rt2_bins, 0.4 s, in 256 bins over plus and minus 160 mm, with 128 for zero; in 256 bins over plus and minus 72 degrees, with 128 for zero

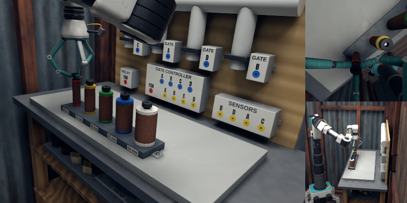R 462 -194 973, 1 0 -100, -99 15 -1, 21, tips 0 -17 166, 14 8 166, -15 9 167. Base. Camera -221 -640 1196, 91 24 -32, 28 -96 7

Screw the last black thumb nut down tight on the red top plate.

0 128 128 128 128 128 39 247 128 128 128 128 128 128 128 128 128 128 128 128
